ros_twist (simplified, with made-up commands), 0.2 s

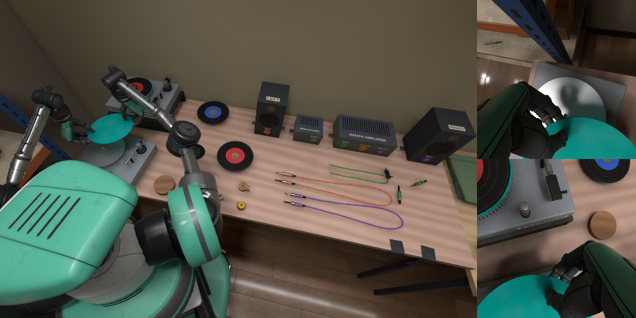R 642 -59 184, 4 60 -80, 9 -80 -59, 7, tips 17 38 122, 21 62 126, 4 58 125, -13 57 122, -27 59 109. L 620 94 187, 19 -55 -81, 13 -81 58, 7, tips 16 -37 123, 21 -61 126, 4 -59 124, -13 -57 122, -28 -57 110. Base. Camera -170 -227 913, 50 -22 -84, -39 -92 1

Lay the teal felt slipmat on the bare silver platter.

right_twist: {linear: {x: 0.000, y: 0.000, z: 0.000}, angular: {x: 0.00, y: 0.00, z: 0.00}}
right_gripper: {position: 0.000}
right_thumb: {thumb_x: 0.000, thumb_y: -0.005, thumb_z: 0.005}
right_index: {index_x: 0.000, index_y: 0.000, index_z: 0.000}
right_middle: {middle_x: 0.000, middle_y: 0.000, middle_z: 0.000}
right_ring: {ring_x: 0.000, ring_y: 0.000, ring_z: 0.000}
right_little: {little_x: 0.000, little_y: 0.000, little_z: 0.000}
left_twist: {linear: {x: 0.001, y: 0.001, z: -0.002}, angular: {x: -0.01, y: -0.01, z: 0.01}}
left_gripper: {position: 0.000}
left_thumb: {thumb_x: 0.000, thumb_y: 0.000, thumb_z: 0.000}
left_index: {index_x: 0.000, index_y: 0.000, index_z: 0.000}
left_middle: {middle_x: 0.000, middle_y: 0.000, middle_z: 0.000}
left_ring: {ring_x: 0.000, ring_y: 0.000, ring_z: 0.000}
left_little: {little_x: 0.000, little_y: 0.000, little_z: 0.000}
cmd_vel: {linear: {x: -0.019, y: 0.039}, angular: {z: 0.28}}
